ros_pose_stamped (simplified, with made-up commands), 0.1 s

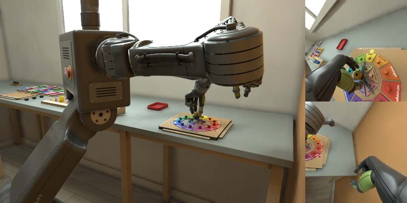R 427 -310 221, 1 0 -100, 100 0 1, 13, tips 15 27 124, 15 67 125, 7 44 74, -10 40 66, -22 39 60. L 506 1 66, 0 0 -100, -24 -97 0, 42, tips 15 -19 125, 24 -75 125, 6 -75 126, -10 -40 66, -21 -39 59. Base. Camera -198 -805 372, 48 84 -23, 87 -50 0
right_pose: {position: {x: 0.4266, y: -0.3099, z: 0.2211}, orientation: {x: 0.706, y: 0.708, z: 0.002, w: 0.003}}
right_gripper: {position: 0.0131}
right_thumb: {thumb_x: 0.0151, thumb_y: 0.0271, thumb_z: 0.1241}
right_index: {index_x: 0.0154, index_y: 0.0667, index_z: 0.1255}
right_middle: {middle_x: 0.0067, middle_y: 0.0439, middle_z: 0.0742}
right_ring: {ring_x: -0.0098, ring_y: 0.0404, ring_z: 0.0657}
right_little: {little_x: -0.0217, little_y: 0.0385, little_z: 0.0596}
left_pose: {position: {x: 0.5055, y: 0.0006, z: 0.0656}, orientation: {x: -0.993, y: 0.119, z: 0.002, w: 0.002}}
left_gripper: {position: 0.0415}
left_thumb: {thumb_x: 0.0153, thumb_y: -0.0185, thumb_z: 0.1247}
left_index: {index_x: 0.0237, index_y: -0.0752, index_z: 0.1255}
left_middle: {middle_x: 0.0062, middle_y: -0.0750, middle_z: 0.1257}
left_ring: {ring_x: -0.0097, ring_y: -0.0402, ring_z: 0.0663}
left_little: {little_x: -0.0213, little_y: -0.0392, little_z: 0.0595}
base: {forward: 0.0000, left: 0.0000, turn_left: 0.000}

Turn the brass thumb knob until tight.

right_pose: {position: {x: 0.4266, y: -0.3100, z: 0.2210}, orientation: {x: 0.706, y: 0.708, z: 0.002, w: 0.003}}
right_gripper: {position: 0.0128}
right_thumb: {thumb_x: 0.0152, thumb_y: 0.0270, thumb_z: 0.1241}
right_index: {index_x: 0.0152, index_y: 0.0663, index_z: 0.1251}
right_middle: {middle_x: 0.0066, middle_y: 0.0440, middle_z: 0.0743}
right_ring: {ring_x: -0.0098, ring_y: 0.0404, ring_z: 0.0655}
right_little: {little_x: -0.0213, little_y: 0.0384, little_z: 0.0591}
left_pose: {position: {x: 0.5042, y: -0.0014, z: 0.0684}, orientation: {x: -0.993, y: 0.119, z: 0.001, w: -0.003}}
left_gripper: {position: 0.0309}
left_thumb: {thumb_x: 0.0153, thumb_y: -0.0245, thumb_z: 0.1247}
left_index: {index_x: 0.0237, index_y: -0.0702, index_z: 0.1255}
left_middle: {middle_x: 0.0062, middle_y: -0.0689, middle_z: 0.1257}
left_little: {little_x: -0.0215, little_y: -0.0393, little_z: 0.0590}
base: {forward: 0.0001, left: 0.0000, turn_left: 0.000}
